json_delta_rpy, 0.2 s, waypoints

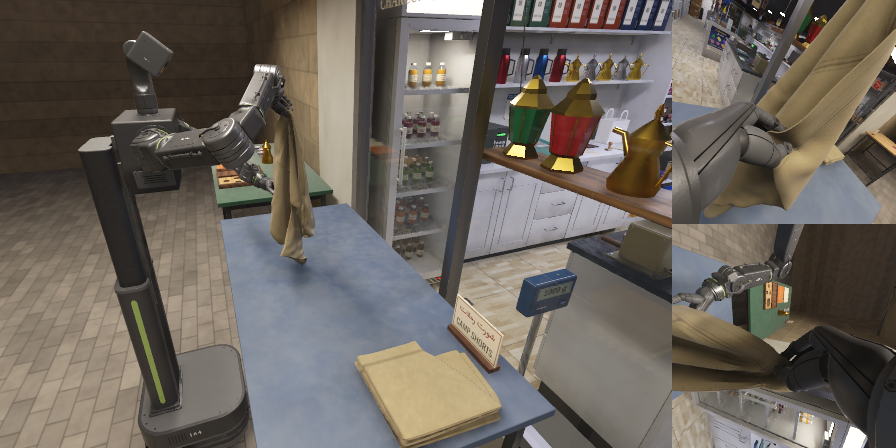R 491 -91 643, 70 25 -67, -34 94 0, 0, tips 17 43 100, 18 52 107, 3 43 104, -11 40 102, -23 42 92. L 438 -42 338, -13 -94 -31, -99 14 0, 0, tips 13 -42 101, 19 -52 106, 2 -48 105, -11 -43 102, -23 -44 92. Base. Camera 217 -1336 835, 31 85 -43, 94 -34 0

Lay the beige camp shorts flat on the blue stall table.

{"right": {"position": {"x": -0.3, "y": -0.2, "z": 0.6}, "thumb": {"thumb_x": 2.1, "thumb_y": 28.2, "thumb_z": -21.0}, "index": {"index_x": -2.8, "index_y": -29.1, "index_z": -14.2}, "middle": {"middle_x": 1.0, "middle_y": -8.7, "middle_z": -5.0}, "ring": {"ring_x": 0.0, "ring_y": -0.1, "ring_z": 0.0}, "little": {"little_x": 0.1, "little_y": 0.0, "little_z": 0.0}}, "left": {"position": {"x": -0.1, "y": 0.0, "z": 0.0}, "thumb": {"thumb_x": 5.6, "thumb_y": -28.5, "thumb_z": -21.3}, "index": {"index_x": -3.5, "index_y": 27.0, "index_z": -13.4}, "middle": {"middle_x": 1.5, "middle_y": 11.1, "middle_z": -5.7}, "ring": {"ring_x": 0.0, "ring_y": 0.6, "ring_z": 0.0}, "little": {"little_x": 0.0, "little_y": 0.2, "little_z": 0.0}}}
